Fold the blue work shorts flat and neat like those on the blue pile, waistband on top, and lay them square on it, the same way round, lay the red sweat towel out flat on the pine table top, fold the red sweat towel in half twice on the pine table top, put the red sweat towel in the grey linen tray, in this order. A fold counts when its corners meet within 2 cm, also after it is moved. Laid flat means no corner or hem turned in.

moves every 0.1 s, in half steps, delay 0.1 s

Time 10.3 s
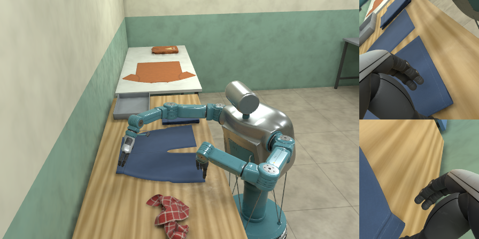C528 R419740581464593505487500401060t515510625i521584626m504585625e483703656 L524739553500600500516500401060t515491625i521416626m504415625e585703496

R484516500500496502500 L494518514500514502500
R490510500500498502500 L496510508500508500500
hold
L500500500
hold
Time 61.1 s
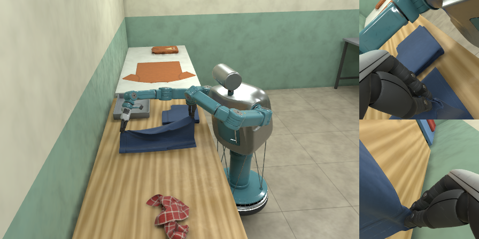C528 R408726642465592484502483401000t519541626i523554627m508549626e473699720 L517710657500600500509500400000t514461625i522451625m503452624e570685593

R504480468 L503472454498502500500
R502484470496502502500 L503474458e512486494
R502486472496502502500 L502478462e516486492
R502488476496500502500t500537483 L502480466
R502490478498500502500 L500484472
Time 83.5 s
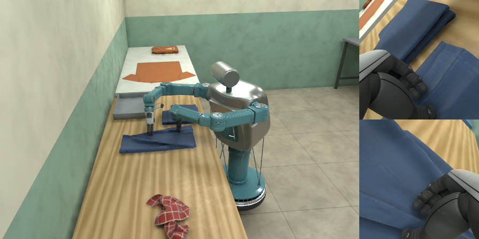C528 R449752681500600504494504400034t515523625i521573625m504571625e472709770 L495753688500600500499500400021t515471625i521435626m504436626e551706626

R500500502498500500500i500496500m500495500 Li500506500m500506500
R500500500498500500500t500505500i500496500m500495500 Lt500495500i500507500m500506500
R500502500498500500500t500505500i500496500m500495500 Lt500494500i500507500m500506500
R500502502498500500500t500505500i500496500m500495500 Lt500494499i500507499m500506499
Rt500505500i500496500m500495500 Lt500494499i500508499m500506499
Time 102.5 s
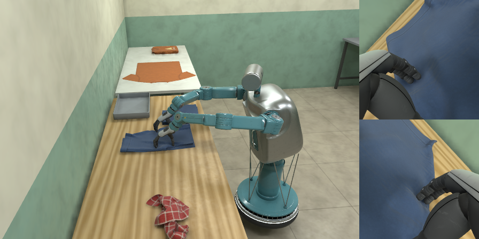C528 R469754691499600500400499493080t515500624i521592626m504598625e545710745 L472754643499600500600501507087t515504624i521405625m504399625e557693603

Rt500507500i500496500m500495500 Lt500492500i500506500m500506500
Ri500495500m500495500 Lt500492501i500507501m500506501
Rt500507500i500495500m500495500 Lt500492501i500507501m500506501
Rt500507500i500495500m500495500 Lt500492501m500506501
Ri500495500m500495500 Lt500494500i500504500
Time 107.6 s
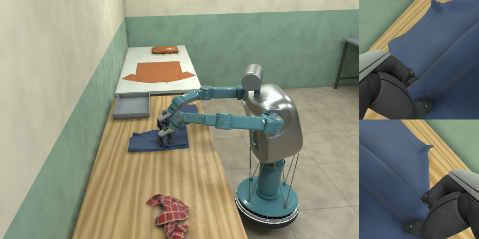C528 R469754691500600500400500493004t515533625i522550626m505552625e545710745 L472753643499600500600501507003t515465623i521446625m505446625e557693603

hold
Lt503474489i499520491m500510495
L500512498
R500508500
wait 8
Rm500489495
hold
Lt502473489
L502510500
Rt504533486 Lm499510495
Li496519491
Lm500511495
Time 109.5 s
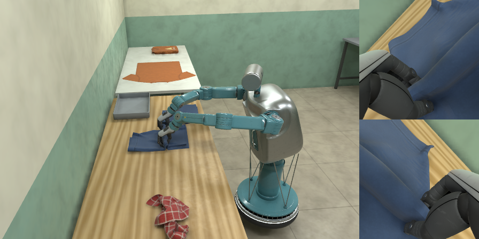C528 R469753691500600500400500493003t515533625i522550626m503551625e545710745 L472753643499600500600501507003t516465623i523447625m504446625e557693603

hold
hold
Lt503473488i498520490
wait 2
Li497520491
hold
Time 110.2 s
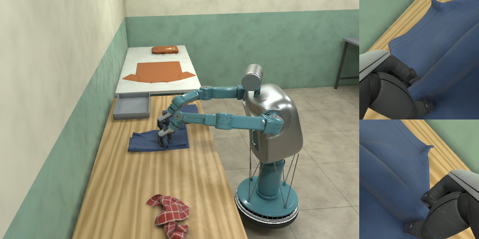C528 R469753691500600500400500493003t515533625i522550626m503551625e545710745 L472753643499600500600501507003t516465623i522447625m504447625e557693603

hold
R500506500 Lt503472488i499521490
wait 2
Lm500511495
hold
Lm501511495
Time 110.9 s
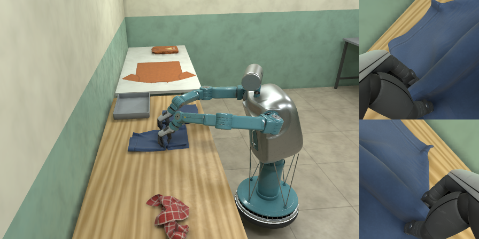C528 R469753691500600500400500493003t515533625i522550626m503551626e545709745 L472753643499600500600501507003t516465623i522447626m503447625e557693603

hold
Lt503471488
hold
hold
Ri497477488 Li497521490
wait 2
Rm502489494
R498504502 L500508498
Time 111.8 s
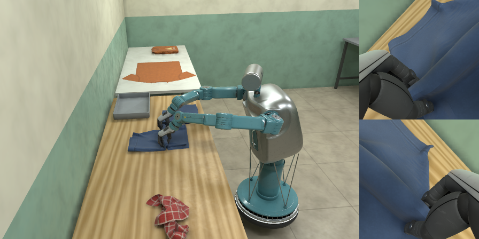C528 R469753691500600500400500493003t515533625i521551626m504551626e545709745 L472753643499600500600501507003t516465624i522447626m505447625e557693603

R498498502 L500502498
R500490500 L500494500
R500482500 L500486500
R498476500 L500476498m500512494
R498472500498500502500e500480500 L498472498500500502500
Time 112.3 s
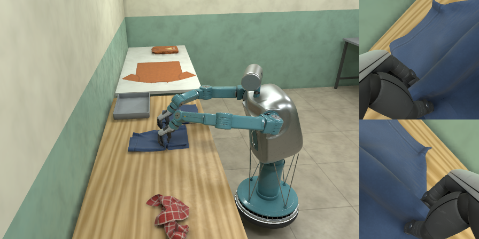C528 R469750691500600500400500493003t515533625i521550626m508551625e545708744 L472750643500600500600500507003t516465624i522447626m504447626e557692603

R498468500 L498468500i497521490
R498466500500500502500 L498464500500500502500t503470487i497522490
R496462500500500502500 L496462500
R494456500500500504500 L496456498500500502500
R494450500500500506500 L494450500498500506500
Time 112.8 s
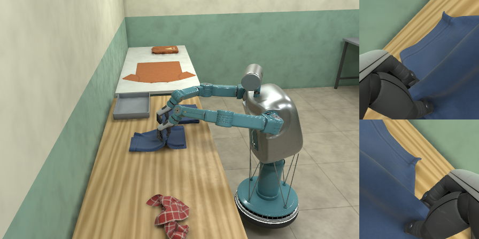C528 R468740691498600500400498493003t515533625i521550626m508551625e545702744 L471740642498600500600502507003t515466624i521448626m503448625e558688603

R492444498500500508500 L492446498498500508500t503469487
R490440498500500508500 L488440498500500508500
R488436500500500510500 L486438498500500508500m502512494e508476510
R486434500500500510500 L488434500498500510500i498522489e508470514
R486434500498500512500 L488434500498500512500i498523489
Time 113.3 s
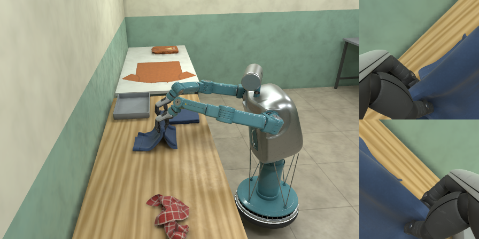C528 R464723690490599500401490493003t515533625i521550626m508551625e546695741 L468723642490599499599510507003t515466624i521448626m501449626e560681605

R488436500498500512500 L488436498500500512500t504468486
R490438500500500512500 L488438498500500512500
R492440500500500512500 L492440500498500512500
R494444500500500512500e504470492 L494444500498498510500
R494446500500500510500e508468492 L494446500500500510500
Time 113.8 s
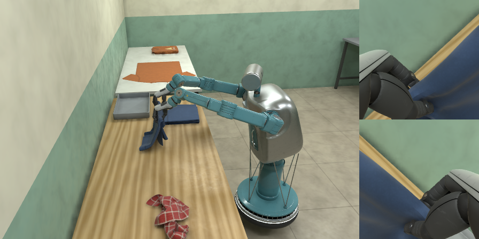C528 R461707690479598499403479493003t515533625i521550626m508551625e547688739 L465707642479598498598521507003t515466624i521448626m501449626e561676608

R494448500498500510500 L494448498500500512500
R494452500498500510500 L494452498500500512500
R496454500500500512500 L494456500498500510500
R496458500500500510500 L496458500498500508500
R496460500498500510500 L498460500500500508500
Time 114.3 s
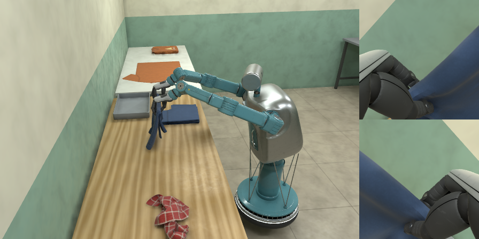C528 R459694690470595498405470493003t515533625i521550626m508551625e549682737 L463694642470595498595530507003t515466624i521448626m501449626e563673610

R498466500498500508500 L498464498500500510500
R498470500500500508500 L496468500498500508500e510488506
R498472500500500508500 L498472500498500506500e508488508
R498474500500500506500 L498476500500500506500e506490504
R500482500500500504500 L498484498500500506500
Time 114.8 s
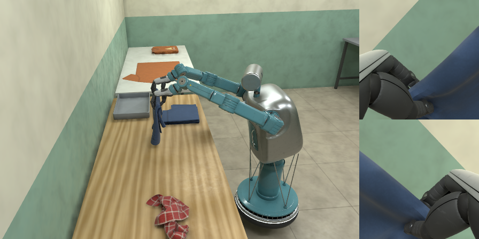C528 R458685690464593497407464493003t515533625i521550626m508551625e550679736 L462685642464593497593536507003t515466624i521448626m501449626e564670611

L500492498
R500498502500500502500
hold
hold
hold
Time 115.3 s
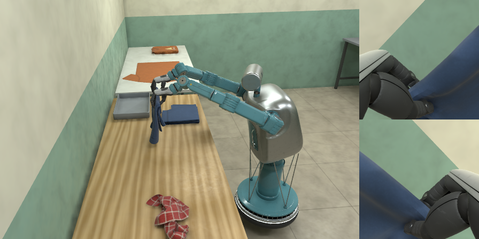C528 R459684690463593497408462493003t515533625i521550626m508551625e550679736 L462685642462593497592538507003t515466624i521448626m501449626e565669610

hold
hold
hold
hold
hold
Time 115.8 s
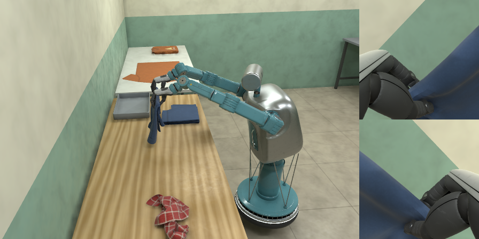C528 R459684690463593497408462493003t515533625i521550626m508551625e550679736 L462685642462593497592538507003t515466624i521448626m501449626e565669610

hold
hold
hold
hold
hold
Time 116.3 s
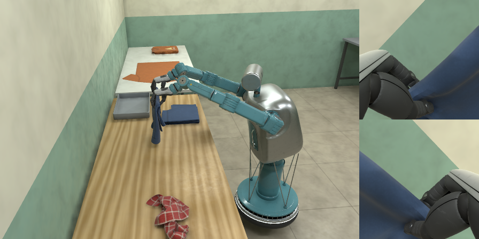C528 R458684690463593497408462493003t515533625i521550626m508551625e550679736 L462685642462593497592538507003t515466624i521448626m501449626e565669610

hold
hold
hold
hold
hold
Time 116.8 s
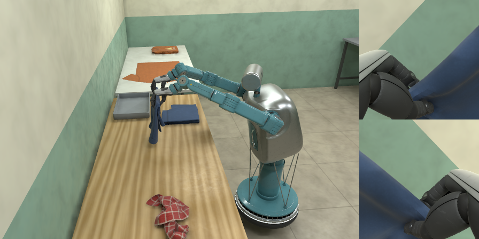C528 R459684690463593497408462493003t515533625i521550626m508551625e550679736 L462685642462593497592538507003t515466624i521448626m501449626e565669610

hold
hold
hold
hold
hold
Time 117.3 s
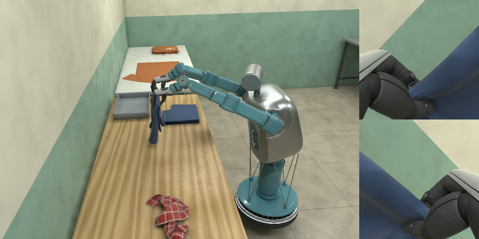C528 R458684690463593497408462493003t515533625i521550626m508551625e550679736 L462685642462593497592538507003t515466624i521448626m501449626e565669610

hold
hold
hold
hold
hold
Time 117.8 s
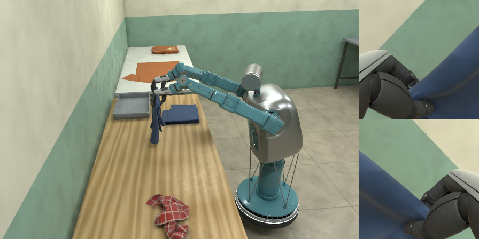C528 R459684690463593497408462493003t515533625i521550626m508551625e550679736 L462685642462593497592538507003t515466624i521448626m501449626e565669610

hold
hold
hold
hold
hold
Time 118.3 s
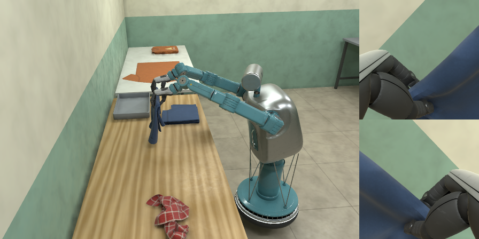C528 R459684690463593497408462493003t515533625i521550626m508551625e550679736 L462685642462593497592538507003t515466624i521448626m501449626e565669610

hold
hold
hold
hold
hold
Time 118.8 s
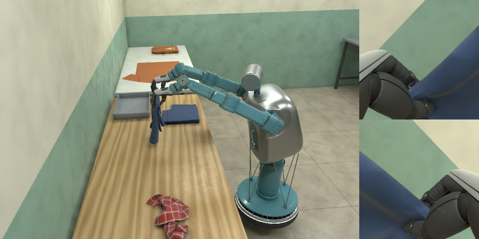C528 R458684690463593497408462493003t515533625i521550626m508551625e550679736 L462685642462593497592538507003t515466624i521448626m501449626e565669610

hold
hold
hold
hold
hold
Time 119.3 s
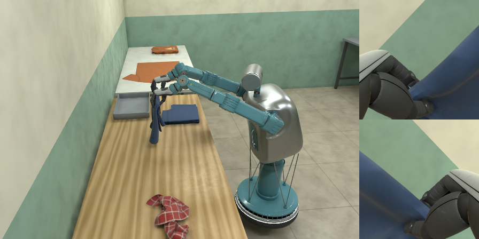C528 R458684690463593497408462493003t515533625i521550626m508551625e550679736 L462685642462593497592538507003t515466624i521448626m501449626e565669610

hold
hold
hold
hold
hold
hold
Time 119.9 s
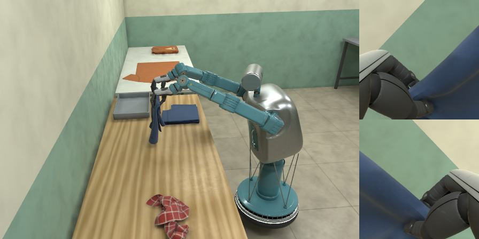C528 R458684690463593497408462493003t515533625i521550626m508551625e550679736 L462685642462593497592538507003t515466624i521448626m501449626e565669610

hold
hold
hold
B499495500
B498487500
B495477500
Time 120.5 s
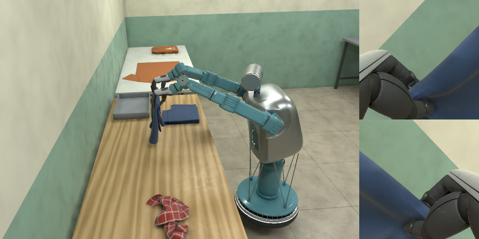C528 R459684692463593497408462493003t515533625i521550626m508551625e550679739 L462685644462593497592538507003t515466624i521448626m501449626e565669613

B493466500
B491457500
B489450499
B488445499
B487440500
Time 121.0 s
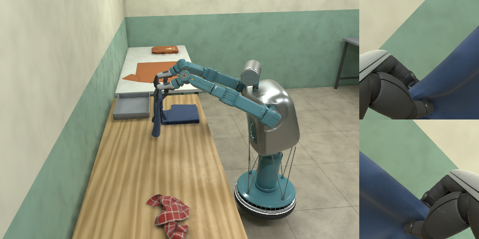C528 R462684718463593498408462493003t515533625i521550626m508551625e554679764 L466685669462593497592538506003t515466624i521448626m501449626e568669638

B487437500
B487437500
B487438499
B487441499
B488446500
